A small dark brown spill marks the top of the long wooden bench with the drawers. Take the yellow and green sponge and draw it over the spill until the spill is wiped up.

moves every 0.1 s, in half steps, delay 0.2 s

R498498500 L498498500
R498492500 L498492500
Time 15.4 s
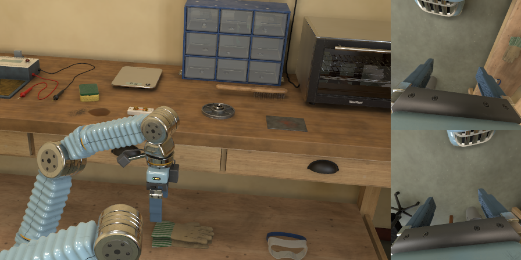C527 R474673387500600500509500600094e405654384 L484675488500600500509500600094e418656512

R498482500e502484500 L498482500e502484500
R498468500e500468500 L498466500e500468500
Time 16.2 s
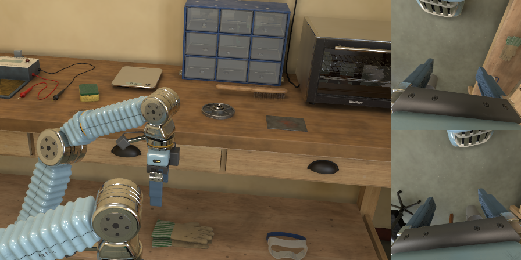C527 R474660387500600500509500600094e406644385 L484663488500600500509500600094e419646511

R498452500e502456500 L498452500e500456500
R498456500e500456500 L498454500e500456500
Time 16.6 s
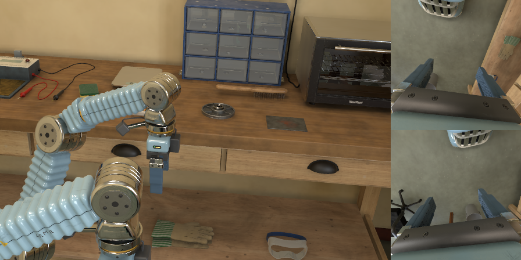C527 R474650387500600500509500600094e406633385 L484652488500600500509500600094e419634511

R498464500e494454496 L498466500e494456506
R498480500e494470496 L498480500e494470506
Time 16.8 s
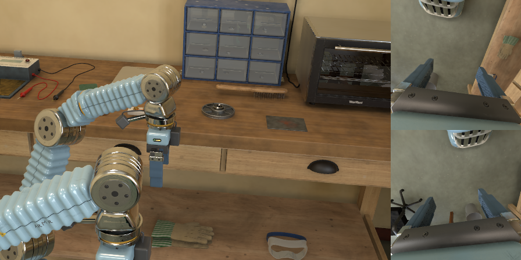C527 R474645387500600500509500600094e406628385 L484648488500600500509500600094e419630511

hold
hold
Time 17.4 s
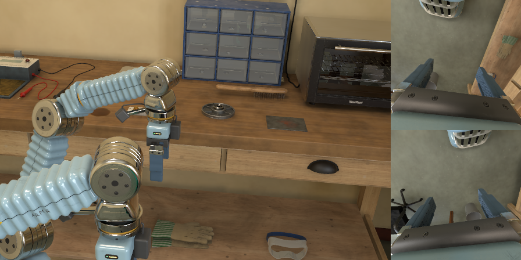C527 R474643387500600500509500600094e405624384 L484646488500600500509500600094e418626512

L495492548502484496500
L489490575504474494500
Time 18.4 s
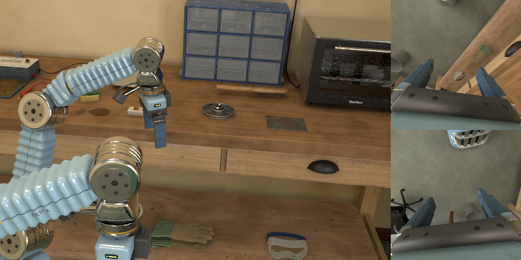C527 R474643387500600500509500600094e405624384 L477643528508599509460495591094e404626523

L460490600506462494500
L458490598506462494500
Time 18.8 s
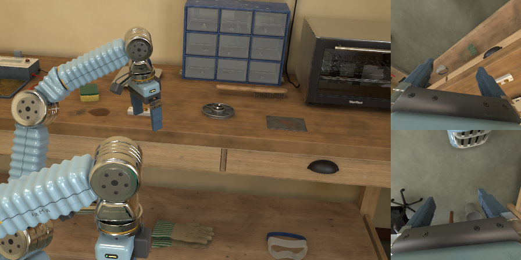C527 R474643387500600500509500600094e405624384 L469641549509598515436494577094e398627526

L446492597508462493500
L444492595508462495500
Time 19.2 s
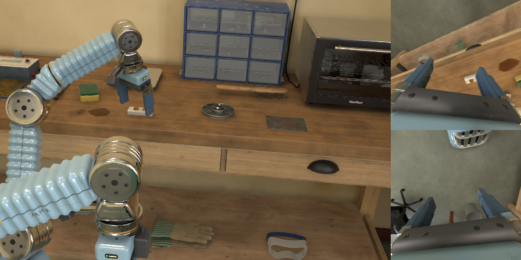C527 R474643387500600500509500600094e405624384 L460640566509597521420494559094e394627528

L432494590508464495500
L428494592510464495500
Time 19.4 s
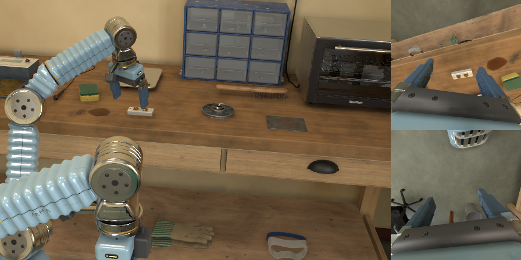C527 R474643387500600500509500600094e405624384 L453640578507596526411495545094e391627529

L424496589510462497500
L420496587510462497500
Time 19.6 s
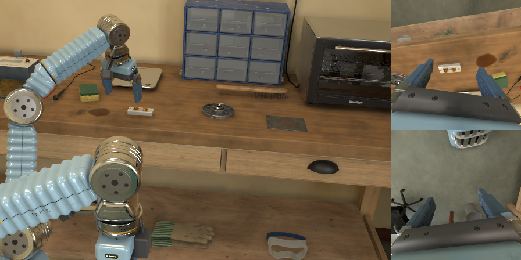C527 R474643387500600500509500600094e405624384 L447640585506596528407495536094e391628529

L419498583512464497500
L415498583512464495500
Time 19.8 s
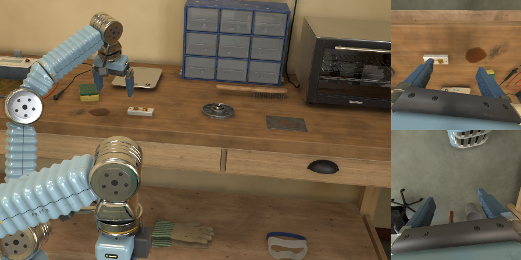C527 R474643387500600500509500600094e405624384 L438640597502595533402495519094e390628530

L413498581512464497500
L415496575514468497500
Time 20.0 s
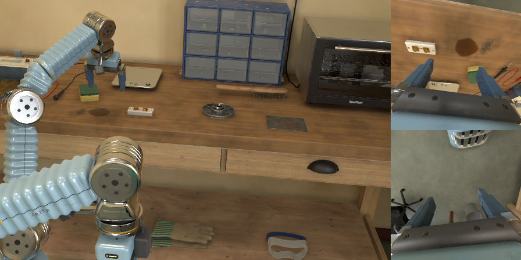C527 R474643387500600500509500600094e405624384 L429640606499593536400497506094e389628530

L420496569514470497500
L435498554512476497500
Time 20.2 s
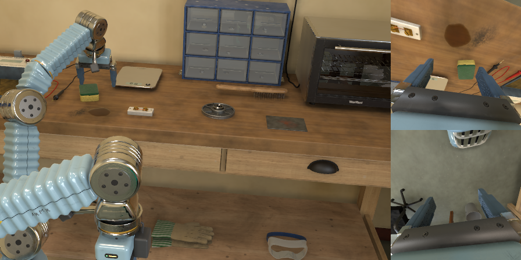C527 R474643387500600500509500600094e405624384 L422640612496592539400497497094e390628530

L456498537508484499500
L477496519504492500500
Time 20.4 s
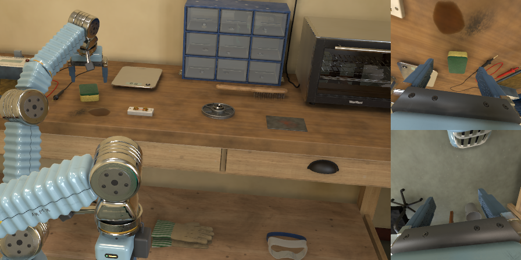C527 R474643387500600500509500600094e405624384 L414640619493590543401499487094e390628531

hold
hold
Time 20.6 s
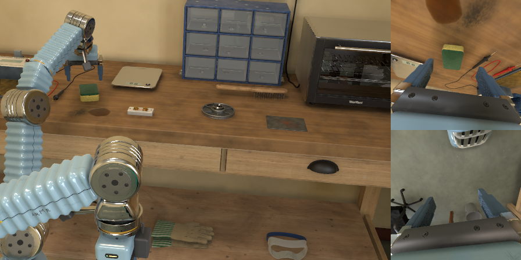C527 R474643387500600500509500600094e405624384 L410641622492589544402500482094e391628531

hold
hold
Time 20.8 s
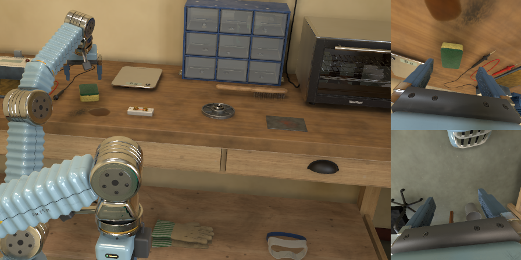C527 R475643387500600500509500600094e405624384 L410641622491589544402499481094e392629532

L498496498
L496494496
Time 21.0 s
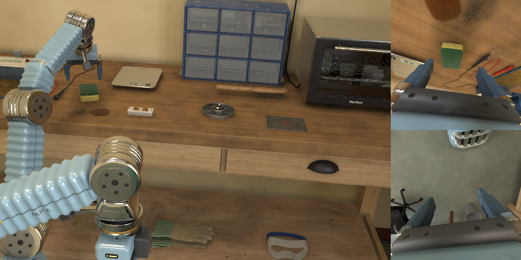C527 R475643387500600500509500600094e405624384 L410641622491589544402499481094e392629532

hold
hold
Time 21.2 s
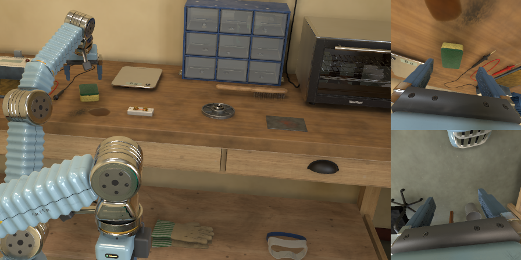C527 R475643387500600500509500600094e405624384 L410640622491589544402499481094e392629532

hold
L499512518500496498500
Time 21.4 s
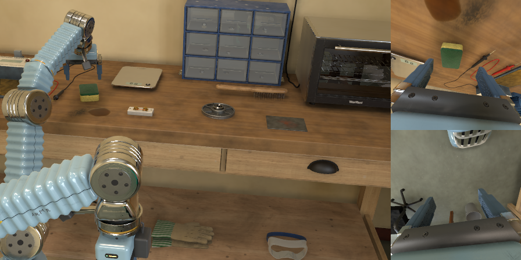C527 R474643387500600500509500600094e405624384 L410640622491589544402499481094e392629532

L500528538500494498500
L503542554500492500500
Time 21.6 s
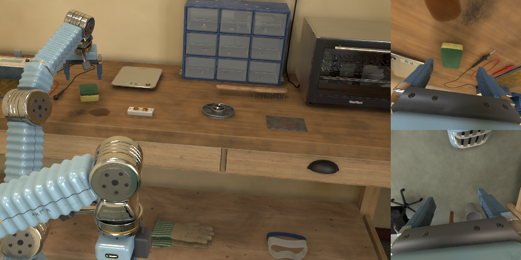C527 R474643387500600500509500600094e405624384 L410641623491589544402500481094e393629532

L500550560502490500500
L497556552502492500500
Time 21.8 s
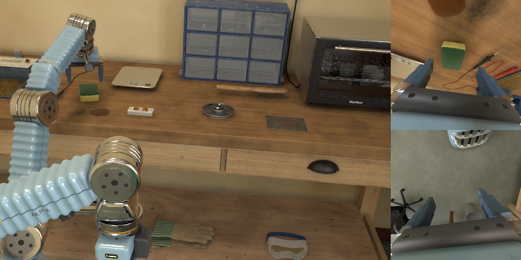C527 R474643387500600500509500600094e405624384 L410645627491589544402500479094e397629533

L494554538
L495544520502498498500
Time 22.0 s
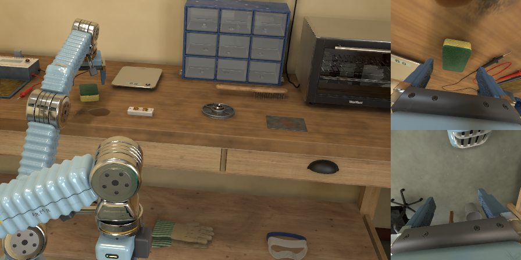C527 R475643387500600500509500600094e405624384 L411652635488589544403500475094e406633537

L497536512
L498518504
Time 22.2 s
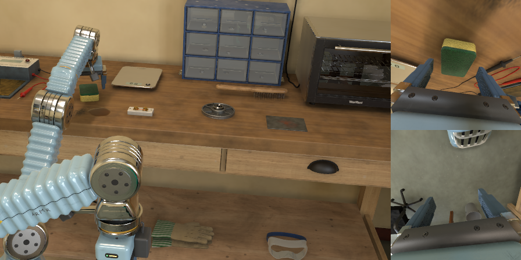C527 R474643387500600500509500600094e405624384 L410657637488589544403500474094e407633537

L498504500
hold
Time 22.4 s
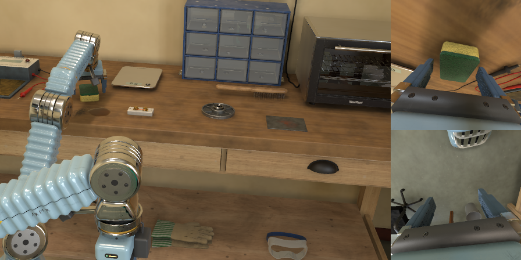C527 R474643387500600500509500600094e405624384 L410660638489589544404501474094e406632537

L498496498500500500460
L498496498500500500460
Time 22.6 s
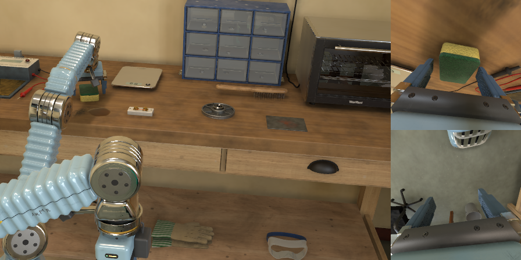C527 R474643387500600500509500600094e405624384 L410660638489589544403501474094e406632537

L498496498500500500460
L498496498500500500470
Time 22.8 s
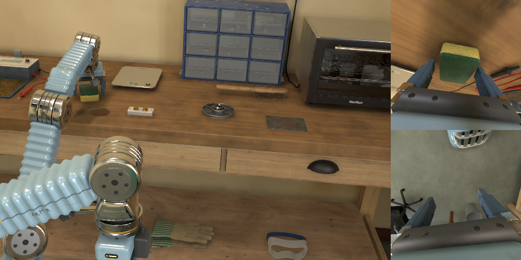C527 R474643387500600500509500600094e405624384 L410660638488589544404500474073e406632537

hold
hold
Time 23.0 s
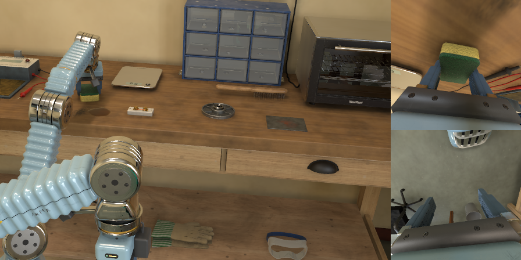C527 R474643387500600500509500600094e405624384 L410660638488589544404500474046e406632537

L498498500
hold
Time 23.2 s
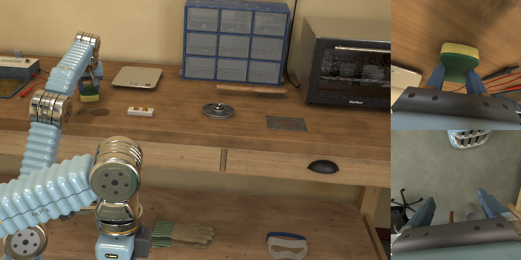C527 R474643387500600500509500600094e405624384 L410660638488589544404500474045e406632537

hold
hold
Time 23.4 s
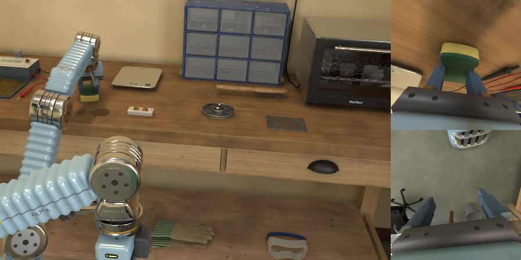C527 R474643387500600500509500600094e405624384 L410660638488589544404500474045e406632537

L497476492500502500500
L493456482500506500500
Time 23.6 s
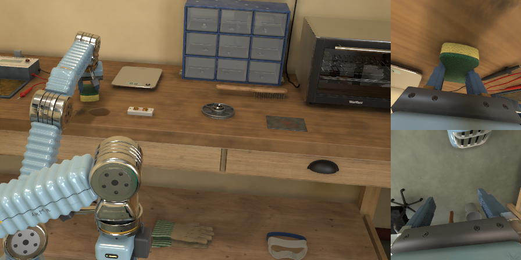C527 R474643387500600500509500600094e405624384 L410660638488589544404500474045e406632537

L483446459500514500500
L472454436498520498500
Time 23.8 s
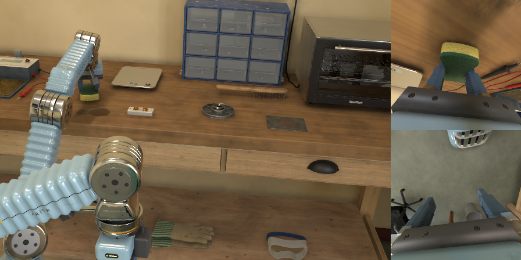C527 R475643387500600500509500600094e405624384 L410658637489589544403500475045e406632537

L465472420498526498500e334482456
L463488414498528500500
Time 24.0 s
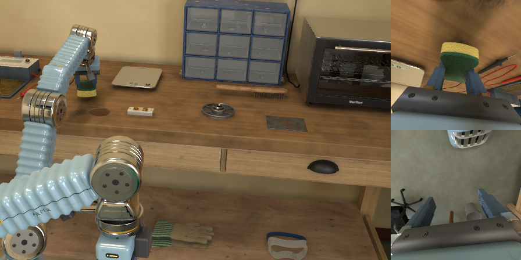C527 R475643387500600500509500600094e405624384 L407652631492589544402500482045e394629533

L465500412500528500500
L469514418500526500500
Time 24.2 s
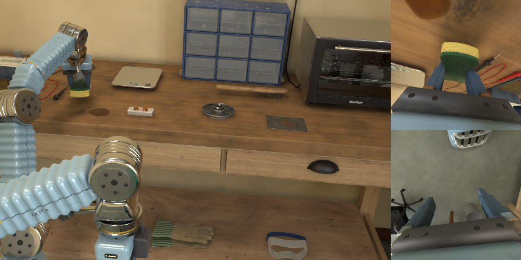C527 R474643387500600500509500600094e405624384 L405651625496589545401501490045e385629531

L476528436502520500500
L485538459500514500500
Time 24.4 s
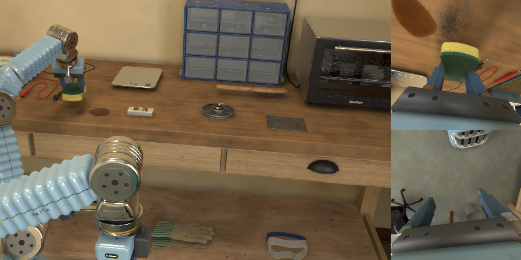C527 R474643387500600500509500600094e405624385 L401651616500589545400501499045e371629525

L491540477498508500500
L495536488498504500500
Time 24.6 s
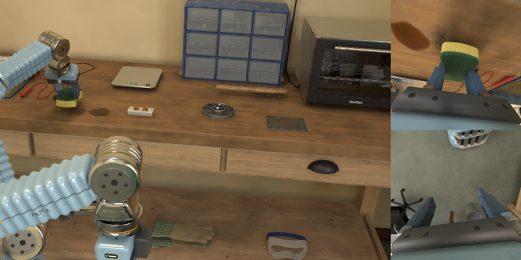C527 R474643387500600500509500600094e405624385 L399656610503589546400500507045e359631518

L498522494
L498508496
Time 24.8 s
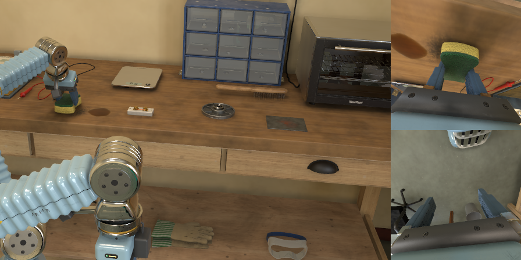C527 R474643387500600500509500600094e405624384 L399660608504589546400500508045e356632517

hold
hold
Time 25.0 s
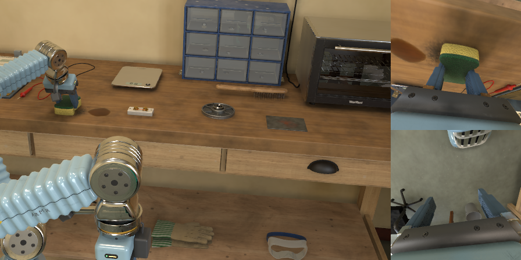C527 R474643387500600500509500600094e405624384 L399661608504589546400500509045e356632516

L518500497
L540500497
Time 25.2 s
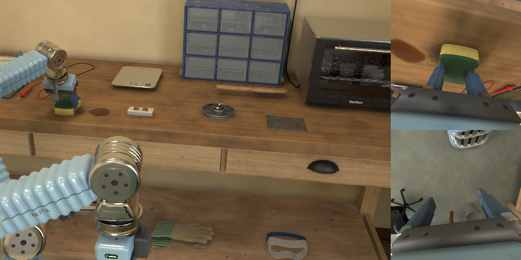C527 R474643387500600500509500600094e405624384 L398661608504589546400500509045e356632516

L558500496
L564500494
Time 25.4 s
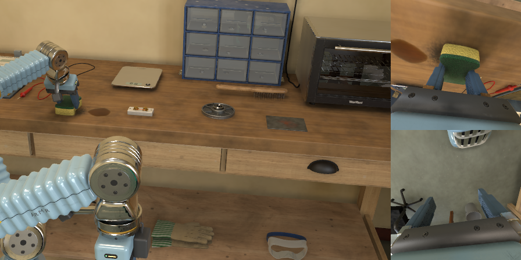C527 R474643387500600500509500600094e405624384 L402661608504589546400500508045e358631517

L566500494
L566500494e533492518
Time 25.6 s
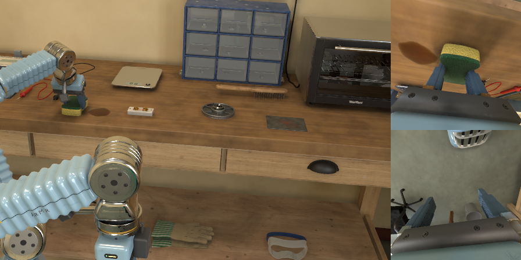C527 R474643387500600500509500600094e405624384 L408661607504589546400500508045e361630518

L568500494e533494520
L566500494
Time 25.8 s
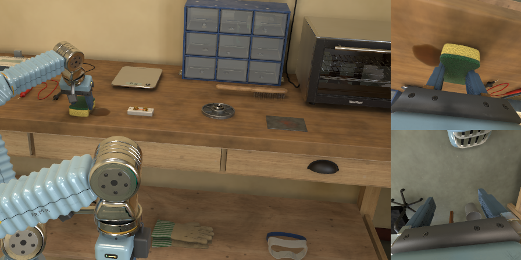C527 R474643387500600500509500600094e405624384 L415661607504589546400500508045e365629520

L566500494
L567500492
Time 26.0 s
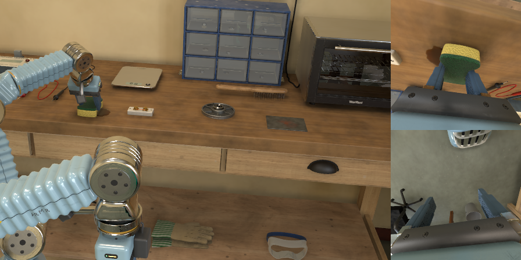C527 R474643387500600500509500600094e405624384 L421661607504589546400500508045e368628522

L559500494
L546500495
